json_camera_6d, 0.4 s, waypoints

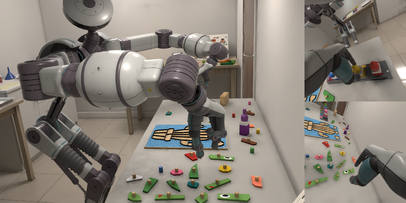R 154 126 803, 8 95 29, 76 -25 60, 25, tips 21 26 154, 23 89 155, 9 54 93. L 281 -67 1727, 9 95 30, 99 -12 8, 21, tips 21 -29 153, 23 -87 155, 9 -54 89. Base. Camera 557, -8 -95 -29
{"right": {"position": [0.154, 0.126, 0.803], "rotation": [-0.642, -0.172, 0.747, 0.762, -0.251, 0.597], "gripper": 0.025, "thumb": [0.021, 0.026, 0.154], "index": [0.023, 0.089, 0.155], "middle": [0.009, 0.054, 0.093]}, "left": {"position": [0.281, -0.067, 1.727], "rotation": [-0.116, -0.288, 0.951, 0.989, -0.120, 0.084], "gripper": 0.021, "thumb": [0.021, -0.029, 0.153], "index": [0.023, -0.087, 0.155], "middle": [0.009, -0.054, 0.089]}, "base": [0.000, 0.000, 0.000]}

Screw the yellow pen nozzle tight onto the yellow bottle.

{"right": {"position": [0.153, 0.125, 0.802], "rotation": [-0.642, -0.172, 0.747, 0.762, -0.251, 0.597], "gripper": 0.026, "thumb": [0.020, 0.026, 0.153], "index": [0.023, 0.089, 0.155], "middle": [0.008, 0.054, 0.092]}, "left": {"position": [0.281, -0.068, 1.728], "rotation": [-0.827, -0.095, 0.554, 0.555, -0.289, 0.780], "gripper": 0.020, "thumb": [0.022, -0.029, 0.153], "index": [0.022, -0.087, 0.155], "middle": [0.009, -0.054, 0.092]}, "base": [0.000, 0.000, 0.000]}
